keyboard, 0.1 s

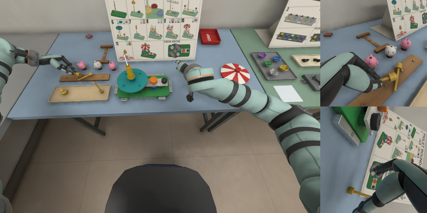R 125 381 387, 48 65 59, -74 -6 67, 81, tips 13 -10 103, 20 89 104, 6 90 105. L -423 405 404, 61 73 -31, -28 -16 -95, 0, tips 13 -32 105, 14 -46 105, 5 -37 56. Base. Head 1 46. Camera 439, 0 89 47, 100 0 0

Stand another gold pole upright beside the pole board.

L> a5 r4 s2 i1 j4
